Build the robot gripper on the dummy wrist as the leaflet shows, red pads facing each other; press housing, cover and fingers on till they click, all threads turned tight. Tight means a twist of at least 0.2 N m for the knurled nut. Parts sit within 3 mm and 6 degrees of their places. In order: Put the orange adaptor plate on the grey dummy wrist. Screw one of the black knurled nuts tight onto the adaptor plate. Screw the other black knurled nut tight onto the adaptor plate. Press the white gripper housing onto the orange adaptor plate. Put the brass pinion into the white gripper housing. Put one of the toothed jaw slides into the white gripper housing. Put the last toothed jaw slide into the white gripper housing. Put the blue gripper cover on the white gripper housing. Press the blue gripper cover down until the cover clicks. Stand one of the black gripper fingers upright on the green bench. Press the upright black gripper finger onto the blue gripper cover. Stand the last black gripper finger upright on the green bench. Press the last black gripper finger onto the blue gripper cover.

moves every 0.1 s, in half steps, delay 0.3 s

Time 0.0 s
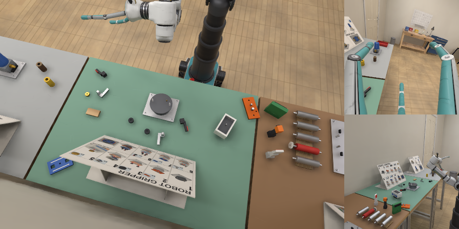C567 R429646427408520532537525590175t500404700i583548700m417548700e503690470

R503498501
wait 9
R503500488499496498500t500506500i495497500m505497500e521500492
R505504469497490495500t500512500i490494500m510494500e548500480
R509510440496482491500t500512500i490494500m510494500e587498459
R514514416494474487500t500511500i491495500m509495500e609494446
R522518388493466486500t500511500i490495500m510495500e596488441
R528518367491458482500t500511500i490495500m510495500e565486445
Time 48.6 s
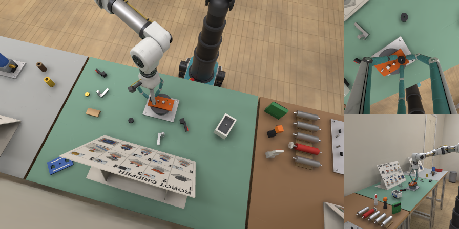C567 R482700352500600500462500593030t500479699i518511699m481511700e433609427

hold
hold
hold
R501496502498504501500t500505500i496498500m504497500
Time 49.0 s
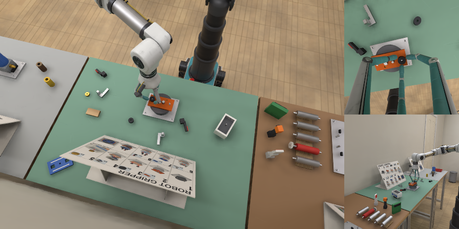C567 R482701352500600500446500584030t500479699i518511699m481511700e433608427

R501496502498506501500
R503496501500510500500t500505500i496498500m504497500
R503496501500512500500t500501500i496498500m501500500
R503498501500518500500t500499500i496498500
R503498501500532500500t500503499i498498499m504498499
R504498503500568500500t500508498i493496497m510494497
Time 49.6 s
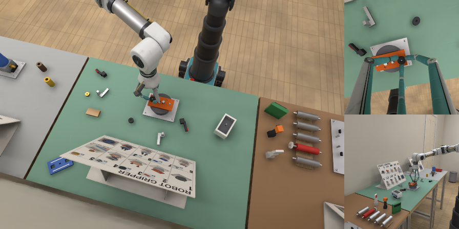C567 R482700352500600500449500586022t500483700i515509699m484509700e433608427

R503498501500606500500i492496497
R503498501500634500500t500509497i489496496m509493496e498512505
R501498502500648500500t500509497i488495496m510493496
R502496504500652500500t500509497i487495496
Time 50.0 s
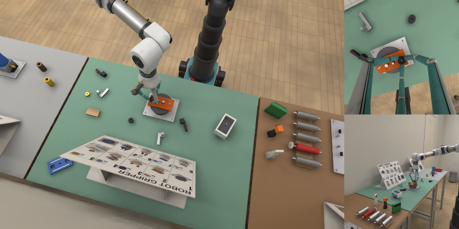C567 R482700352500600500471500596020t500483700i515507699m486509700e433610428

R504496503500652500500t500510497i486493495m512492495
R504496503500652500500t500512496i485493494m514491494e502516504
R503496501500652500500t500513496i484493494m514489494
R503498501500652500500t500511497i485498496m510489496
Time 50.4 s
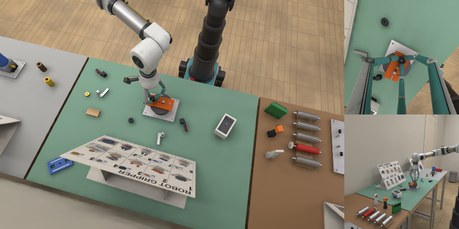C567 R481700352500600500550500586019t500484699i514508699m486508699e433612428

R503498501500652500500t500508498i487500497m507489497e502514504
R503496501500652500500t500508497i486499496m509488496
R503496501500652500500t500510497i485498495m511488495
R503498501500654500500t500511496i484496494m514488493
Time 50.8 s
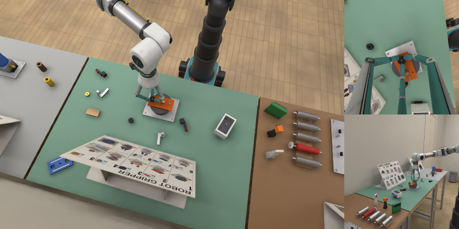C567 R481701352500600500598500518019t500485699i514506699m487510699e433615429

R502496499500654500500t500512496m515487493e502518504
R502496499500654500500
R502496499500652500500
R502496499500652500500i484496494
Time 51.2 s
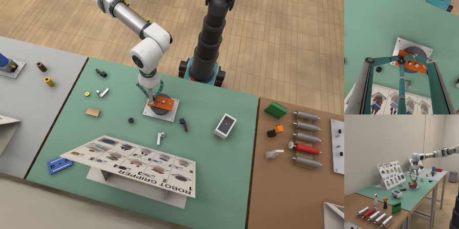C567 R482701352500600500578500437019t500485699i513507699m486510700e433618430

R500496500500652500500i484498495e503516505
R501496502500652500500
R501496502498652501500t500507498i488500497m509489496
R501496502498654501500t500509498i486499496m511488495
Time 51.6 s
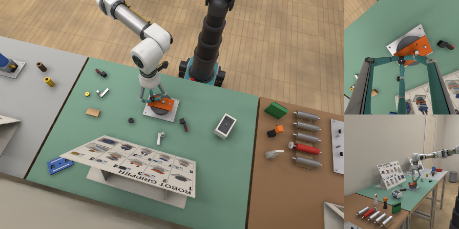C567 R482700352500600500502500400018t500485699i513506698m486509700e434621430

R501496502500654500500t500510497i485498495m513487494e504520505
R501496502500652500500t500512496i483496494m515487493
R501496502500652500500
R502496504500652500500
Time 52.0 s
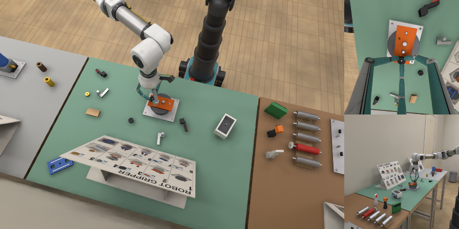C567 R482700351500600499425500433019t500484699i513508699m486509700e435625431

R502496504500644500500e505520506
R502496504500604500500
R503496505500558500500
hold
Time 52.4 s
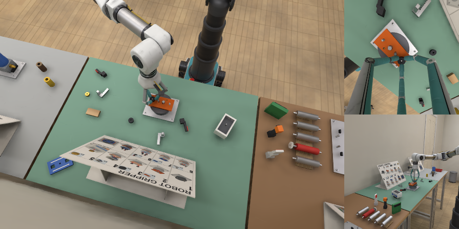C567 R482701351500600500401500513019t500485699i513508699m486509700e436629432

hold
Ri484497495m516487493
hold
R504494505501496502500t500506499i492499498m508494497
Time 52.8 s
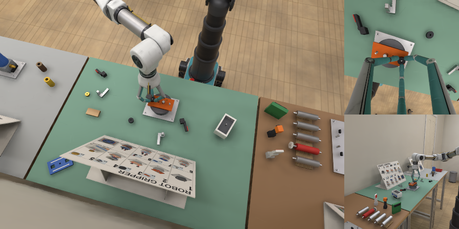C567 R481701351500600499412501547019t500484699i512508699m486509700e436629432

R504490505501490502500t500499500i499500500m500499500
R504488505500474500500i501500500m499500500
R504486503500454500500t500499500i501501500m498501500
R504488503500424500500t500499499i501501499
R503492501500390500500t500498500i502501500m497502500
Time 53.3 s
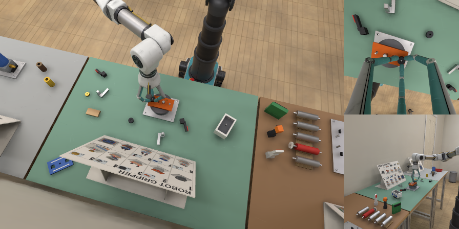C567 R481700351500600500411500545021t500483700i514508700m485509700e436629432

R503494501501364502500t500497500i504502500e491474495
R503496501501350502500t500497500
R503496501500346500500t500498500
R503498501500344500500
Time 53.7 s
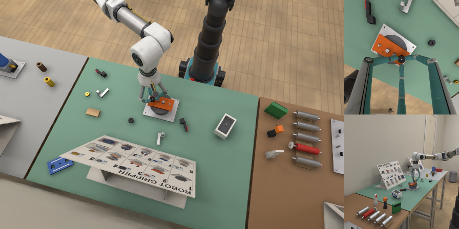C567 R481699352500600499400500501026t500481699i515509699m483510700e435626431

R501498502500344500500i501500500e493476499
R503498501500344500500
R503498501501342502500
R503498501501342502500
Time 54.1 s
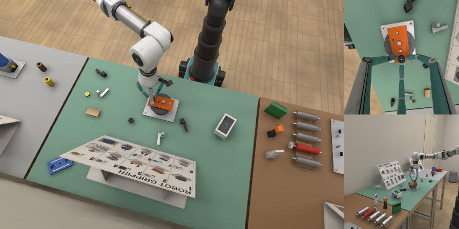C567 R481699352500600499435499424030t500479699i518511699m482511700e434623431

R503498501501342502500e496478495
R503496501500344500500
R502498504500344500500
R504496503500344500500
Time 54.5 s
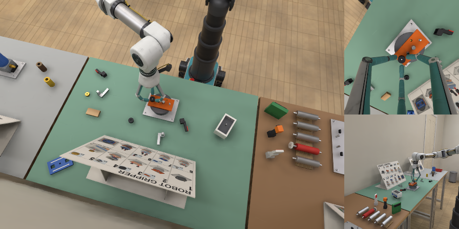C567 R482699352500600499518499402030t500479699i519511699m482511700e433619430

R504498503501342502500e496478497
R503496501501342502500
R503498501501342502500
R503498501500344500500
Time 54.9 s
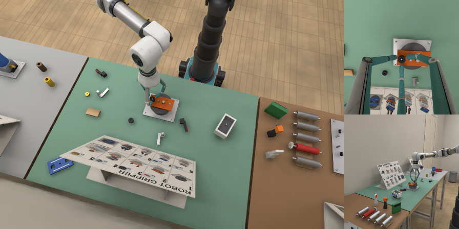C567 R482699352500600499588499452030t500479699i519511699m482511700e433616429

R503498501500344500500
R503498501500344500500e496480497
R503498501500350500500
R503496501498362501500
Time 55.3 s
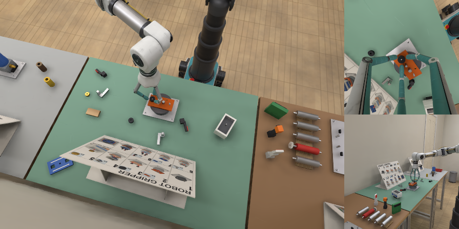C567 R482699352500600500593500538030t500479699i519511699m482511700e433613429

R502500504500368500500
R501504502500364500500
R503506501501366502500e499488498
R503508501498372501500
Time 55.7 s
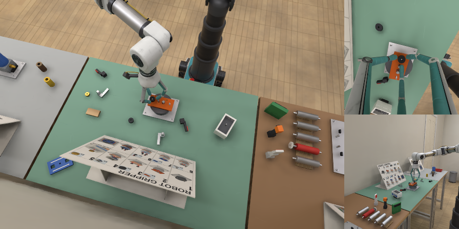C567 R482699352500600500534500594030t500479699i519511699m482511700e432611428

R503504501498402501500
R503502501500440500500
R503498501
hold
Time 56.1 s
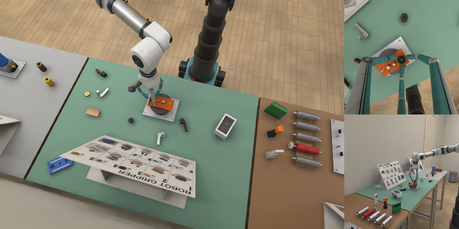C567 R482700352500600500462500592030t500479699i519511699m482511700e432609428

hold
hold
R503498501500504500500t500502500i498499500m503498499
R503498501500506500500t500504500i496498500m505497499
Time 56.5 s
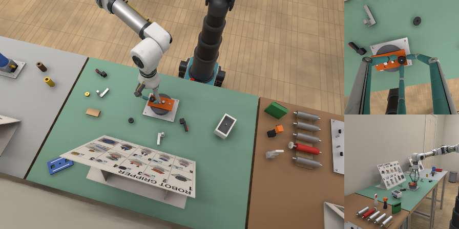C567 R482700352500600500446500584030t500479699i519511699m482511700e432609427

R503498501500508500500t500504500i496498500m505497500
R503498501500512500500t500504500i496498500
R501496502498518501500t500504500i496498500m499500500
R501498502498532501500t500501500i498499499m502499499
R501498502500568500500t500505498i493496497m509495497
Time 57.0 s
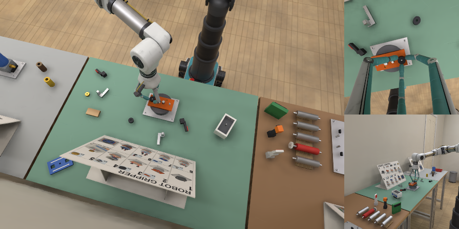C567 R482700352500600500448500586023t500482699i516509699m485509700e433609427

R503498501500606500500t500508497i489494496m513492496e501508502
R503498501500636500500t500507497i491496497m510494496
R503496501500648500500t500508497i489496496m510493496
R501496502500652500500i488495496m511493496
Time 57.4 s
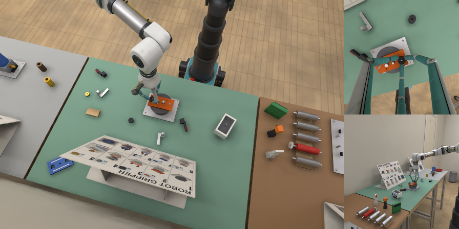C567 R482700352500600499471501596020t500483699i515508699m486508699e432610428

R501496502500652500500t500510497i487494495m512492495e500514504
R501496502500652500500t500511497i485493495m514491495
R501496502500652500500m514489494
R502498504500652500500t500510497i486496495m510489495
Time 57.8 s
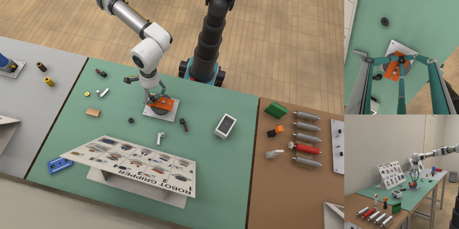C567 R482701352500600500550500587019t500484699i514508699m487508699e433613428

R504498503500654500500t500507498i488497497m508490497e502516504
R504496503500654500500t500508498i488495496m511491496
R503496501500652500500t500510497i488493496m515492495
R503496501500652500500t500511496i486492494m517491493
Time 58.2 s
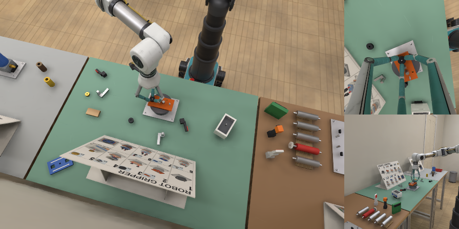C567 R481701352500600500598500518019t500484699i513508699m486508699e433616429

R503496501500652500500e504518503
R504496503500652500500m515490494
R503496501500652500500
R503496501500652500500e503518505
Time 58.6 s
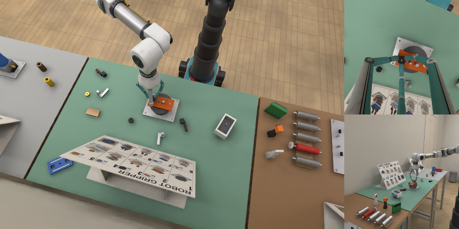C567 R481701352500600500578500437019t500484699i514508699m487508699e433619430

R503496501500654500500
R503496501500654500500t500507498i490498497m510492496
R503496501500654500500i489496496m511492496
R504496503498652501500t500509498i487495496m513492495e503520507
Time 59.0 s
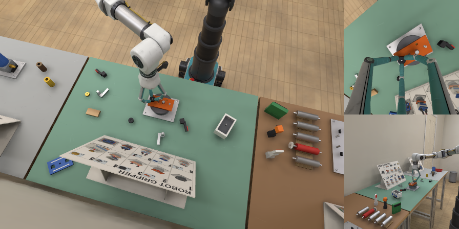C567 R481700352500600500503500400019t500484698i514507699m487508699e434622430

R503496501498652501500t500510497i486493495m515491494
R503496501498652501500t500511497i485493495m515490494
R503496501500652500500e505522506
R503496501500652500500
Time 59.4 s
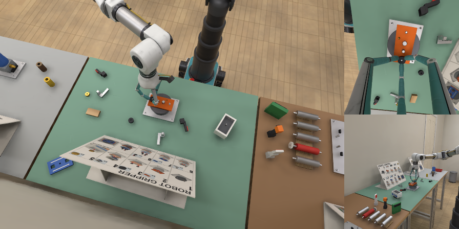C567 R481701352500600500425500433019t500484699i514508699m487508699e435625431

R503496501500644500500
R503496501498606501500
hold
hold
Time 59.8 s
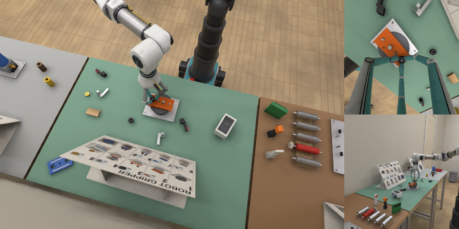C567 R482701352500600500401500513019t500484699i514508699m486508699e436630432

R503496501500506500500
hold
hold
R503492501500494500500t500505498i492496497m508495497
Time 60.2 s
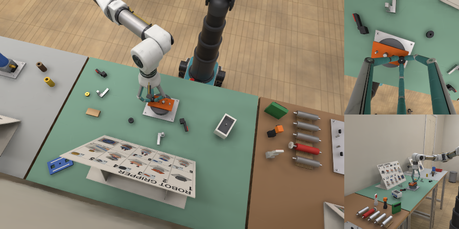C567 R482701352500600500412500547019t500484699i514508699m486507699e437631432

R503488501500484500500t500499500i500500501m500500501
R501486502500464500500i501500500m499500500e493482499
R503484501500442500500t500499500i501501500m499501500e490478498
R501490502500408500500t500498500i502501499m499501499e490476498
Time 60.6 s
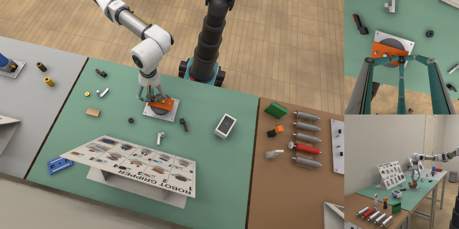C567 R482701352500600500411500546020t500484699i514508699m486508699e437631432

R504496503500378500500t500496500i504502500m496503500e492478497
R503496501500356500500
R504498503501348502500
R503496501500344500500t500499501i501501500
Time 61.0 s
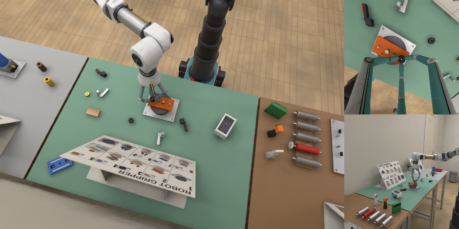C567 R481699352500600500401500511024t500482699i516509699m484509700e435627431

R503498501500344500500e492474497
R501498502500342500500
R501498502500342500500
R502498504500344500500
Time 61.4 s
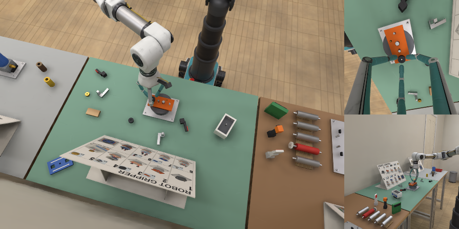C567 R482699352500600500427500432030t500479699i519511699m481511700e435624431

R503496501500344500500e495478498
R503498501500344500500
R503496501501342502500
R504498503501342502500
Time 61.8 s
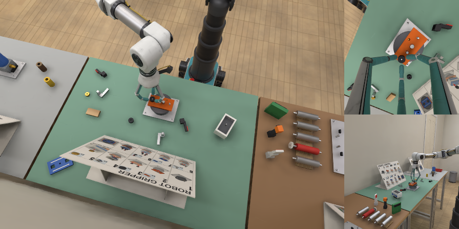C567 R481699352500600500507500400031t500478700i519511699m481511700e434620430

R503496501500342500500e495478498
R503498501500344500500
R503498501500344500500
R503498501500344500500
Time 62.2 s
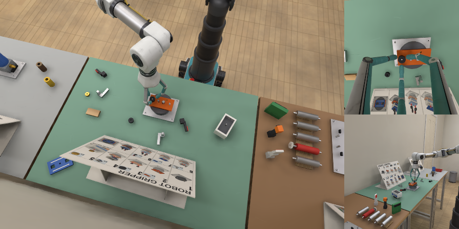C567 R481699352500600500582500443031t500478700i519511699m481511700e433617429

R503498501500342500500e496480497
R503498501500342500500
R503496501498344501500
R503498501498356501500
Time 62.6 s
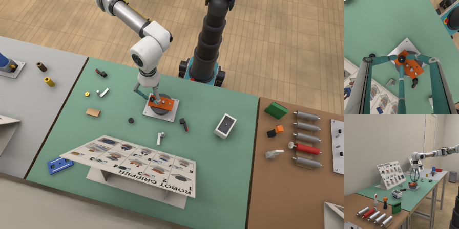C567 R482699352500600500596500527031t500478700i519511699m481511700e433614429

R503498501498366501500
R502502504501368502500e500486496
R502506504501364502500
R503506501500370500500
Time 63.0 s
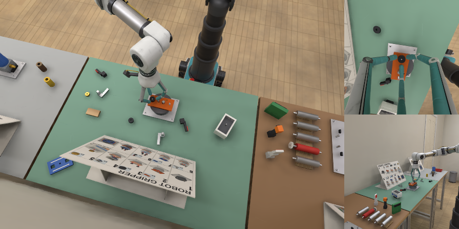C567 R482699352500600499542500591031t500478700i519511699m481511700e432612428

R503506501500384500500
R503504501500420500500
hold
hold
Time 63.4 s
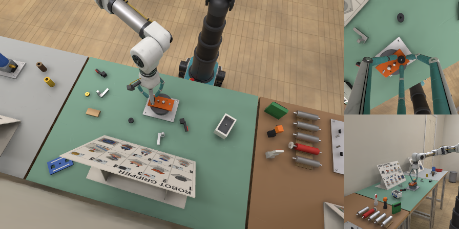C567 R482700352500600500469500595031t500478700i519511699m481511700e433610428

hold
hold
hold
R503496501500504500500t500506500i496498500m505497500
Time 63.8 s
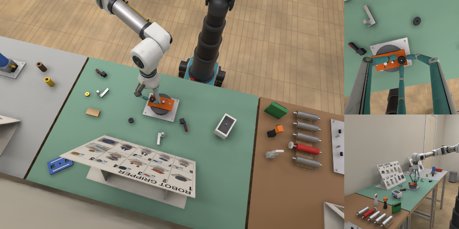C567 R482701352500600500445500584031t500478700i519511699m481511700e433610427

R503496501500506500500
R503496501500510500500t500506500i496498500m505497500
R501498502500512500500t500501500i496498501m501500500
R501498502500518500500i496497500
R501498502500532500500t500506498i495497498m507496497
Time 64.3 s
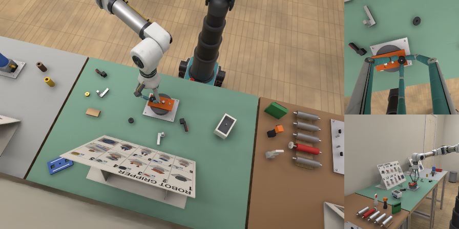C567 R482700352500600500448500585022t500483700i516509699m485509700e433610427

R503498501500568500500t500511496i491495495m513492495e499502503
R503498501500608500500t500511496
R503498501500636500500i490495496m511491496
R501496502500650500500
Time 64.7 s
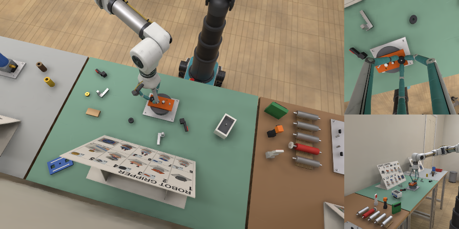C567 R482700352500600500464500593020t500484700i514508699m486509699e433610428

R501496502501654502500t500510497i489495496m511490496e500514504
R502496504501654502500t500511497i487494496m512489495
R504496503501654502500t500513496i486493495m514488494
R503496501500654500500t500512496i488494496m511487495
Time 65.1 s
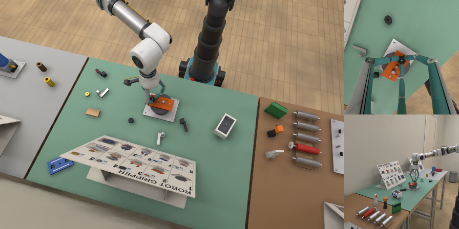C567 R482701352500600500542500591019t500485699i514508699m486509699e433613428

R503498501500654500500t500511497i490495497m508488496e501516506
R501498502500654500500t500510497i491496497m507489497
R503496501500656500500t500511496i490494496m510488495
R503498501500656500500t500513496i488493496m512487495
